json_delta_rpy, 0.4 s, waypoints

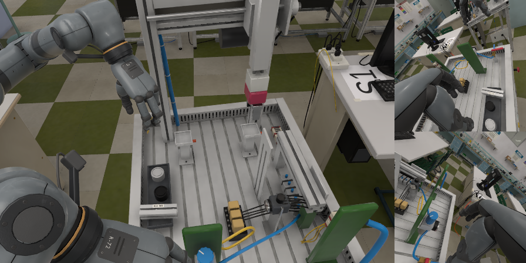R 516 2 335, 0 0 -100, 100 0 0, 96, tips 17 -13 122, 29 106 124, 6 107 125, -18 107 121. L 386 338 317, -6 0 -100, -84 53 5, 54, tips 17 -12 124, 27 -82 125, 6 -81 124, -13 -40 67. Camera 623 -122 770, -14 68 -72, 99 16 -4

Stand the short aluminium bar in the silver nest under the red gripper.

{"right": {"position": {"x": 0.0, "y": 0.2, "z": -0.1}}, "left": {"position": {"x": 37.3, "y": -71.4, "z": -89.5}, "rotation": {"roll": 3.7, "pitch": -7.4, "yaw": -26.7}, "grip": 0.55, "thumb": {"thumb_x": 0.0, "thumb_y": -0.6, "thumb_z": -0.3}, "index": {"index_x": -0.2, "index_y": 1.3, "index_z": 0.0}, "middle": {"middle_x": 0.0, "middle_y": -0.7, "middle_z": -0.3}, "ring": {"ring_x": 0.0, "ring_y": -0.2, "ring_z": 0.7}}}
